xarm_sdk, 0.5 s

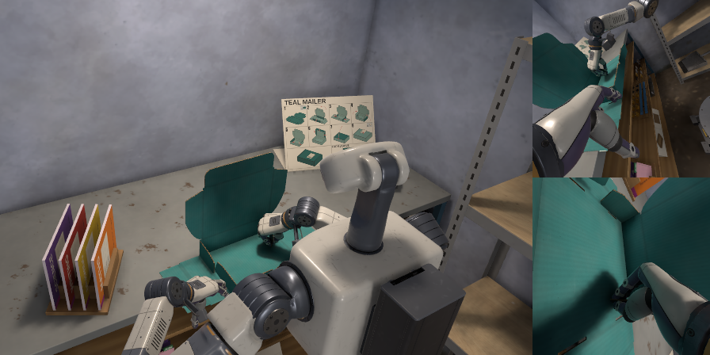R 549 -130 862, 32 -23 -92, 60 80 1, 0, tips 12 31 123, 21 41 122, 6 43 122, -10 43 56, -22 42 51. L 358 183 887, 10 -22 -97, -32 92 -24, 96, tips 15 12 122, 24 -106 124, 6 -106 125, -10 -40 66, -21 -39 60. Base. Camera -474 625 1923, 69 -49 -54, -53 -84 8
right.set_servo_cartesian([549.5, -130.1, 861.7, 179.2, 23.1, 143.0])
right.set_gripper_position(0)
right.move_thumb(12.2, 30.7, 123.1)
right.move_index(21.4, 41.0, 122.1)
right.move_middle(5.6, 43.2, 122.3)
right.move_ring(-10.2, 42.7, 56.0)
right.move_little(-21.9, 41.7, 51.3)
left.set_servo_cartesian([358.2, 183.2, 887.5, -166.4, 1.2, -160.5])
left.set_gripper_position(850)
left.move_thumb(14.6, 11.7, 122.5)
left.move_index(23.9, -106.0, 124.0)
left.move_middle(6.0, -106.1, 125.3)
left.move_ring(-9.9, -40.1, 66.0)
left.move_little(-21.4, -39.2, 59.6)
base.move(0.0, 0.0, 0.0)

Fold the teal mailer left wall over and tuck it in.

right.set_servo_cartesian([550.0, -132.0, 849.7, 179.8, 22.3, 143.0])
right.move_thumb(19.7, 68.7, 104.2)
right.move_index(16.6, 28.0, 114.1)
right.move_middle(3.7, 28.1, 112.6)
right.move_ring(-10.3, 42.9, 55.6)
right.move_little(-21.2, 40.9, 52.0)
left.set_servo_cartesian([386.8, 255.5, 862.4, -148.3, 1.5, -148.0])
left.move_thumb(14.6, 11.8, 122.5)
left.move_middle(6.5, -106.6, 125.2)
left.move_ring(-9.9, -40.6, 66.5)
left.move_little(-20.8, -39.3, 59.0)
base.move(-0.1, 0.0, 0.0)
